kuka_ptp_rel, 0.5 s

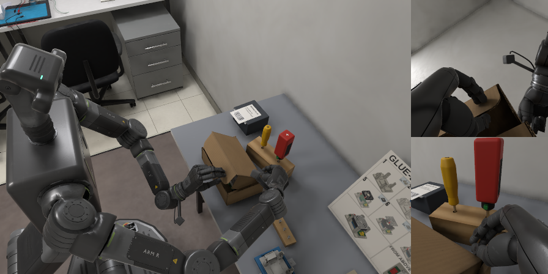R joints 61 32 -60 61 108 -38 -10, 643 -116 72, -4 67 -74, 94 28 21, 0, tips 15 45 123, 24 54 125, 5 51 126, -10 41 61, -22 40 55. L joints 42 5 -92 80 -88 -86 109, 473 -99 122, 99 -12 -3, -3 0 -100, 20, tips 15 -31 124, 23 -63 125, 10 -68 125, -10 -41 58, -22 -41 53. Torso joints 281. Base. Camera 193 -627 1033, 25 60 -76, 93 -38 1

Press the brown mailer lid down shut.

R: PTP_REL {A1 0.03, A2 -0.03, A3 -0.05, A4 0.01, A5 -0.05, A6 0.03, A7 0.07}
L: PTP_REL {A1 -2.45, A2 2.11, A3 4.63, A4 10.71, A5 13.70, A6 5.44, A7 -11.68}
L: GRIP(39.7)
L: SET_thumb({thumb_x -0.1, thumb_y 5.5, thumb_z 1.2})
L: SET_index({index_x 0.1, index_y -2.8, index_z 0.1})
L: SET_middle({middle_x -4.4, middle_y -7.3, middle_z 0.2})
L: SET_ring({ring_x 0.1, ring_y 0.6, ring_z 2.7})
L: SET_little({little_x 0.6, little_y 1.4, little_z 3.9})
